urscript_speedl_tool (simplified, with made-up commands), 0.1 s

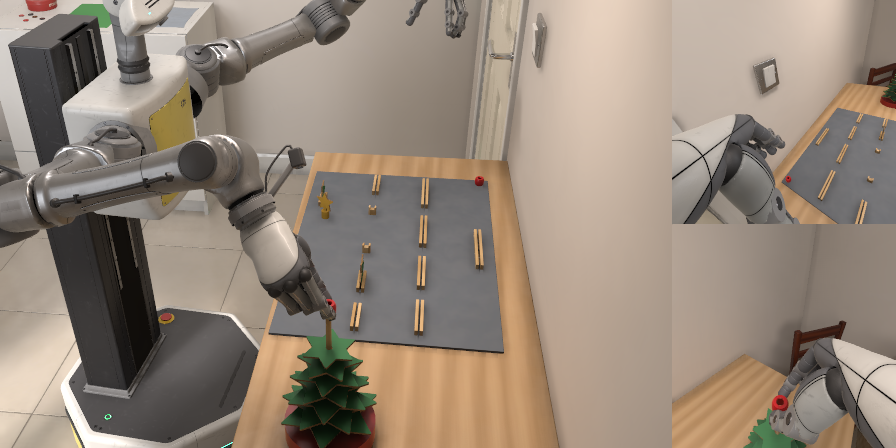R -17 637 764, 49 87 8, 17 0 -99, 7, tips 16 35 134, 17 68 135, 7 49 68, -11 47 60. L 214 543 1655, -28 90 -32, -74 0 67, 104, tips 9 10 133, 25 -112 135, 6 -113 135, -11 -113 131. Base. Camera 893, 0 55 83, 100 1 0

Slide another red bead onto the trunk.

right: speedl(in_tool([-0.019, -0.001, 0.034, 0.00, 0.00, 0.00]), a=5)
right: rq_move(255)
right: set_thumb([0.000, 0.000, 0.000])
right: set_index([0.000, 0.000, 0.000])
right: set_middle([0.000, 0.000, 0.000])
right: set_ring([0.000, 0.000, 0.000])
left: speedl(in_tool([0.000, 0.000, 0.000, 0.00, 0.00, 0.00]), a=5)
left: rq_move(0)
left: set_thumb([0.000, 0.000, 0.000])
left: set_index([0.000, 0.000, 0.000])
left: set_middle([0.000, 0.000, 0.000])
left: set_ring([0.000, 0.000, 0.000])
set_base([0.000, 0.000, 0.00])
